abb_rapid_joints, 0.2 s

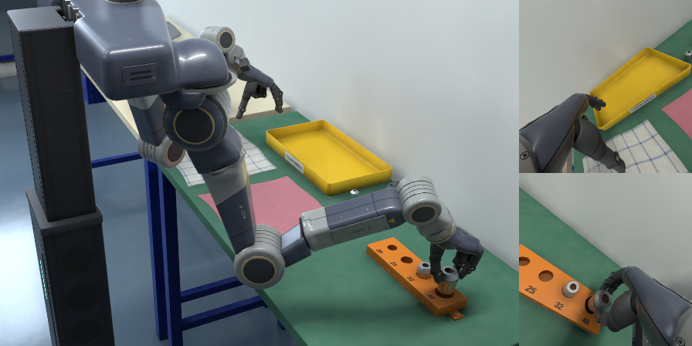R joints 28 25 1 88 18 -78 -27, 532 -377 69, 2 0 -100, 100 0 2, 34, tips 15 24 124, 23 73 125, 6 72 125, -10 43 55, -22 42 51. L joints 27 23 0 109 16 -98 -20, 471 332 146, 0 0 -100, -100 0 0, 96, tips 15 12 123, 23 -106 124, 6 -106 125, -10 -40 67, -21 -39 60. Torso joints 653. Base. Camera -283 -1157 858, 40 78 -48, 90 -44 2
T_ROB_R: MoveAbsJ [28.3,24.7,0.5,87.5,17.5,-78.1,-27.3], vmax, fine, tool0;
T_ROB_R: g_MoveTo 33.5;
T_ROB_R: Set_thumb [15.0,23.9,123.9];
T_ROB_R: Set_index [23.3,73.0,125.3];
T_ROB_R: Set_middle [5.7,71.9,124.7];
T_ROB_R: Set_ring [-10.1,43.3,55.5];
T_ROB_R: Set_little [-22.1,41.6,50.7];
T_ROB_L: MoveAbsJ [26.9,22.6,-0.2,109.3,16.1,-97.5,-19.6], vmax, fine, tool0;
T_ROB_L: g_MoveTo 96.0;
T_ROB_L: Set_thumb [15.1,12.3,123.0];
T_ROB_L: Set_index [23.3,-105.6,124.3];
T_ROB_L: Set_middle [6.0,-106.2,125.3];
T_ROB_L: Set_ring [-10.0,-40.3,66.5];
T_ROB_L: Set_little [-21.1,-38.6,59.8];
Set_torso [653.3];
Set_base [0.0,0.0,0.0];

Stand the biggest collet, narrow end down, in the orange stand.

T_ROB_R: MoveAbsJ [28.4,23.2,0.8,87.0,18.3,-75.9,-28.3], vmax, fine, tool0;
T_ROB_R: g_MoveTo 18.8;
T_ROB_R: Set_thumb [17.1,43.4,118.7];
T_ROB_R: Set_index [22.7,62.2,123.0];
T_ROB_R: Set_middle [5.4,63.5,122.2];
T_ROB_R: Set_ring [-10.2,43.6,55.4];
T_ROB_R: Set_little [-21.7,41.6,50.6];
T_ROB_L: Set_thumb [15.0,12.0,123.1];
T_ROB_L: Set_index [23.1,-105.7,124.2];
T_ROB_L: Set_ring [-10.1,-40.5,66.4];
T_ROB_L: Set_little [-21.5,-39.3,60.3];
Set_base [-0.2,-0.2,0.0];
